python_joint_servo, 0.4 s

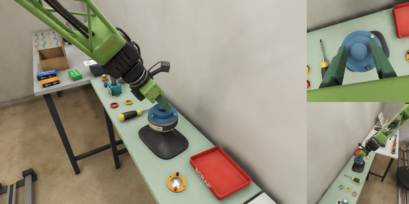R joints 1 40 96 -57 25 -93, 1000 -107 157, 45 -36 -82, -63 -77 0, 46. Torso joints 578. Base. Camera 504 -286 530, 75 33 -57, 39 -92 -2
arm.servo_j([0.023, 0.702, 1.679, -0.993, 0.437, -1.625])
arm.gripper.move(0.046)
torso.move(0.578)
base.move(0.000, 0.000, 0.000)

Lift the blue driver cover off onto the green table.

arm.servo_j([0.024, 0.706, 1.682, -1.009, 0.432, -1.610])
